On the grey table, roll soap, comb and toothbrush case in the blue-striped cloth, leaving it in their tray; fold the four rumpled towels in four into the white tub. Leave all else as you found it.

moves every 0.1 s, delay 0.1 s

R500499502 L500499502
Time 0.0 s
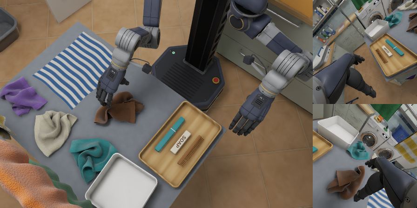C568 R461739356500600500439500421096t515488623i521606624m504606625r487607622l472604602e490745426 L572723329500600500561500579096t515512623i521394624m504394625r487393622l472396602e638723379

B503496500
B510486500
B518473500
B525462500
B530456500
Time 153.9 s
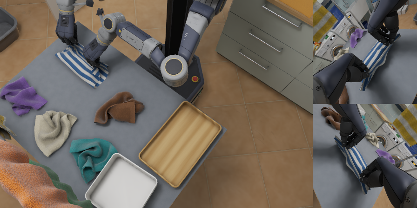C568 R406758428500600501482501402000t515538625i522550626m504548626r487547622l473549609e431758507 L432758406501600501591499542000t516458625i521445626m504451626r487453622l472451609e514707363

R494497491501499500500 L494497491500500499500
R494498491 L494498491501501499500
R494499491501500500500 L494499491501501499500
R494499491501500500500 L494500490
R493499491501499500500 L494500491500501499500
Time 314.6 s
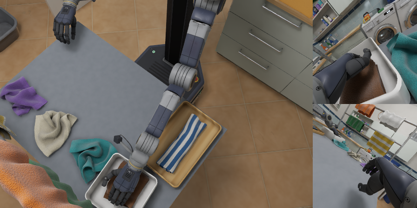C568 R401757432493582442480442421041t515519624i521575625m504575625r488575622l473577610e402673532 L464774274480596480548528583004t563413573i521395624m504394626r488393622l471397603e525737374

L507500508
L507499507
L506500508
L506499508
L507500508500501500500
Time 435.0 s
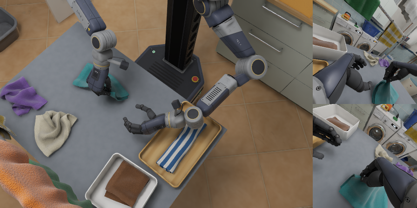C568 R449749364517598503443512419000t515540625i522552626m503549626r487547622l472549609e409673445 L475747338425531558561500579055t515488624i521419625m504418625r488418622l473415610e589730380

R503476505495500500500
R502480504496500500500
R501488503
hold
hold
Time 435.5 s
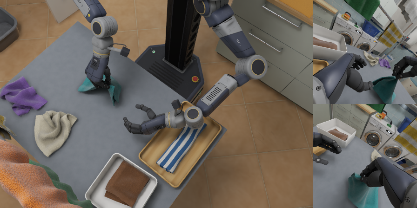C568 R450738365517598495442506419000t515540625i522551626m503549626r487547622l472549609e408667449 L475747338425531558561501579055t515488624i521419625m504418625r488418622l473415610e589730380

hold
hold
hold
hold
hold
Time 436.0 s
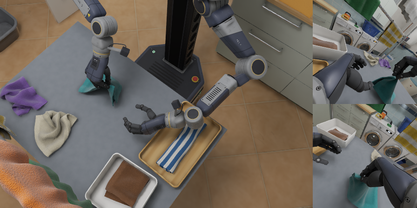C568 R450738365517598495442506419000t515540625i522551626m503549626r487547622l472549609e408667449 L475747338425531558561500579055t515488624i521419625m504418625r488418622l473415610e589730380

hold
hold
hold
hold
hold
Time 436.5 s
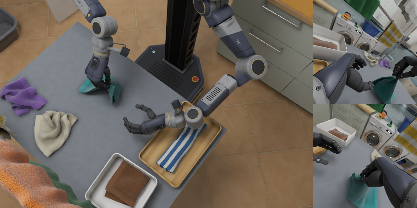C568 R450738365517598495442506419000t515540625i522551626m503549626r487547622l472549609e408667449 L475747338425531558561500579055t515488624i521419625m504418625r488418622l473415610e589730380

hold
hold
hold
hold
L492501507502505501500
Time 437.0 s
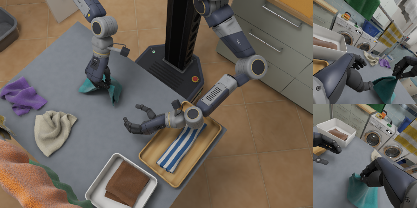C568 R450738365517598495442506419000t515540625i522551626m503549626r487547622l472549609e408667449 L475747338425531558561500579055t515488624i521419625m504418625r488418622l473415610e589730380

L484504513503510502500
L479506516503512503500e476505487
L478507517503513503500
L477507518503514503500e468511490
L477506518504514503500e466513492
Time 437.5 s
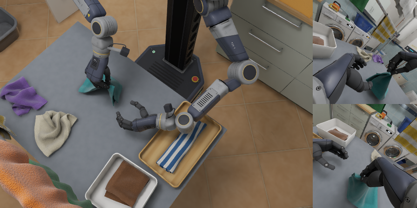C568 R450738365517598495442506419000t515540625i522551626m503549626r487547622l472549609e408667449 L468749344435525572574499567055t515488624i521419625m504418625r488418622l473415610e580732375

L480506519503511503500e472508493
L482505518502508502500
L485504517502506501500
L488504517501504501500
L489503518
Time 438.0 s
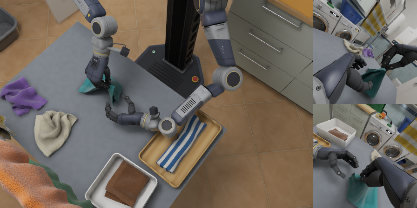C568 R450738365517598495442506419000t515540625i522551626m503549626r487547622l472549609e408667449 L457752354449518584586500552055t515488624i521419625m504418625r488418622l473415610e567736372

L490502518
L492502516500500500500
L494502513
L496501508e499500499
hold
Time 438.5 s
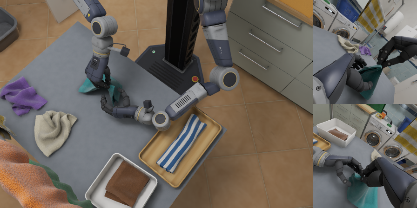C568 R450738365517598495442506419000t515540625i522551626m503549626r487547622l472549609e408667449 L453754362450517585586500550055t515488624i521419625m504418625r488418622l473415610e565740374

hold
hold
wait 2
L499499502
hold
hold
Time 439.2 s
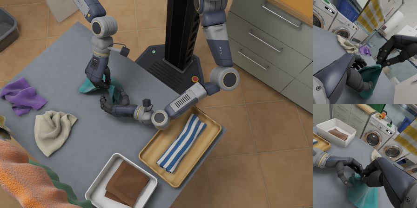C568 R450738365517598495442506419000t515540625i522551626m503549626r487547622l472549609e408667449 L452754363450517585586500550055t515488624i521419625m504418625r488418622l473415610e565739374

hold
Lt500499500i500501500m500501500r500501500l500499500
Lt500495500i500505500m500505500r500505500l500503500
hold
Lt500495500i500505500m500505500r500505500
Lt500496500i500504500m499505500r500505500l500503500
Li500505500m499505500r500505500l500503500
Lt500497500i500504500m500505500r500505500l500503500
